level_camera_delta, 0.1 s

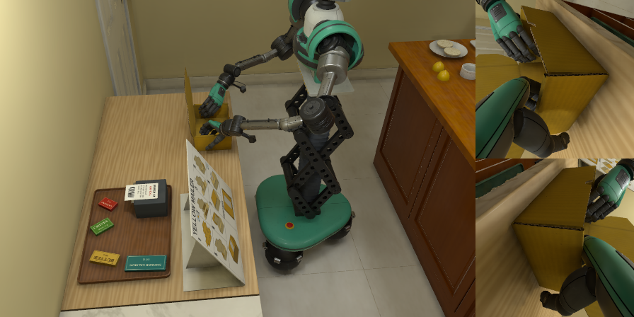R -143 1211 1688, -73 68 -7, 9 0 -100, 41, tips 15 19 124, 21 75 126, 4 75 126, -13 75 122, -27 77 110. L -118 1206 1460, -64 77 -7, 10 -1 -99, 41, tips 15 -19 124, 21 -75 125, 4 -75 125, -12 -75 122, -27 -78 110. Base. Camera 2126, 0 66 75, 100 0 0

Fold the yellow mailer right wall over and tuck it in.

R505491501500500500499t500499500i500499500m500500500r500500500l500500500 L506488501t500500500i500500500m501499499r500500500l500500500 B500500500
